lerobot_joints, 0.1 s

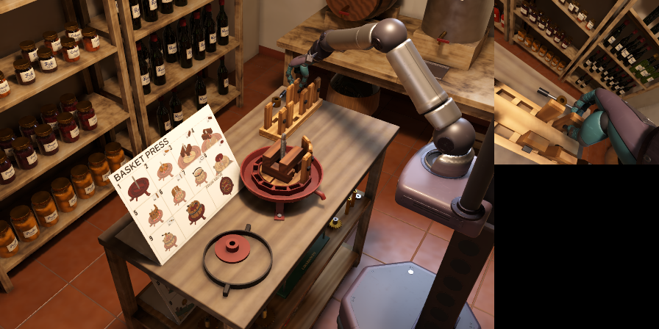R joints 6 49 -24 72 54 36 -56, 703 -171 118, 0 -1 -100, 100 3 0, 23, tips 16 29 124, 24 68 125, 7 67 125, -10 40 65, -21 39 59. Torso joints 696. Base. Camera -141 1279 1119, 46 -61 -65, -80 -60 0
{"j1.pos": 5.7, "j2.pos": 48.5, "j3.pos": -23.9, "j4.pos": 72.2, "j5.pos": 53.7, "j6.pos": 35.6, "j7.pos": -56.3, "grip.pos": 24, "thumb_x.pos": 15.6, "thumb_y.pos": 29.5, "thumb_z.pos": 123.8, "index_x.pos": 23.7, "index_y.pos": 67.7, "index_z.pos": 125.3, "middle_x.pos": 6.6, "middle_y.pos": 67.4, "middle_z.pos": 125.1, "ring_x.pos": -9.7, "ring_y.pos": 40.3, "ring_z.pos": 65.4, "little_x.pos": -21.3, "little_y.pos": 39.1, "little_z.pos": 58.8, "t1.pos": 696.2, "forward.pos": 0.0, "left.pos": 0.0, "turn_left.pos": 0.0}

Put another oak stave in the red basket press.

{"j1.pos": 6.3, "j2.pos": 49.3, "j3.pos": -23.0, "j4.pos": 72.1, "j5.pos": 54.3, "j6.pos": 35.1, "j7.pos": -57.4, "grip.pos": 21, "thumb_x.pos": 15.1, "thumb_y.pos": 31.0, "thumb_z.pos": 123.6, "index_x.pos": 23.7, "index_y.pos": 65.4, "index_z.pos": 124.6, "middle_x.pos": 6.6, "middle_y.pos": 65.4, "middle_z.pos": 124.3, "ring_x.pos": -9.7, "ring_y.pos": 40.6, "ring_z.pos": 65.9, "little_x.pos": -21.0, "little_y.pos": 39.1, "little_z.pos": 59.0, "t1.pos": 696.2, "forward.pos": -0.1, "left.pos": 0.1, "turn_left.pos": 0.0}
